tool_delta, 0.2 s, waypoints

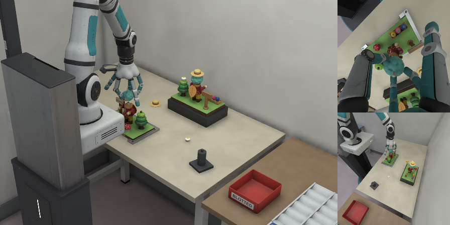R -160 1018 1858, 0 100 0, 70 0 72, 50, tips 0 -32 146, 100 -33 140, 19 27 146, -20 26 147, -97 -32 142. Base. Camera 1176, 1 51 86, 100 -2 0

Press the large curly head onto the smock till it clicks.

R500501503500501500485t500517493i500500500m492488494r509486494l500500500 B500500500
